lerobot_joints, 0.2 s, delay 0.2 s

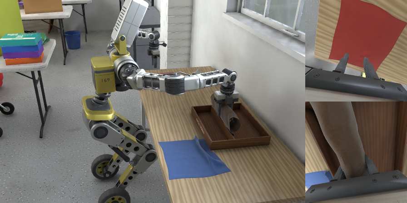R joints 116 64 -119 78 -78 88 -71, 473 -446 95, 0 0 -100, 99 -13 0, 47. L joints 124 73 -113 128 103 -92 53, 327 284 112, 0 0 -100, 0 -100 0, 44. Torso joints 221. Base. Camera -268 -1612 866, 26 85 -47, 96 -30 0
{"right_j1.pos": 116.3, "right_j2.pos": 63.9, "right_j3.pos": -118.7, "right_j4.pos": 78.1, "right_j5.pos": -78.1, "right_j6.pos": 87.5, "right_j7.pos": -71.1, "right_grip.pos": 43, "left_j1.pos": 123.8, "left_j2.pos": 73.4, "left_j3.pos": -112.8, "left_j4.pos": 128.3, "left_j5.pos": 103.3, "left_j6.pos": -92.2, "left_j7.pos": 53.3, "left_grip.pos": 40, "t1.pos": 221.3, "forward.pos": 0.0, "left.pos": 0.0, "turn_left.pos": 0.0}

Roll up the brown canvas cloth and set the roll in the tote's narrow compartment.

{"right_j1.pos": 119.6, "right_j2.pos": 65.0, "right_j3.pos": -121.4, "right_j4.pos": 80.8, "right_j5.pos": -77.6, "right_j6.pos": 87.8, "right_j7.pos": -70.1, "right_grip.pos": 34, "left_j1.pos": 123.9, "left_j2.pos": 73.5, "left_j3.pos": -112.7, "left_j4.pos": 128.4, "left_j5.pos": 103.4, "left_j6.pos": -92.3, "left_j7.pos": 53.3, "left_grip.pos": 40, "t1.pos": 220.6, "forward.pos": 0.0, "left.pos": 0.0, "turn_left.pos": 0.0}
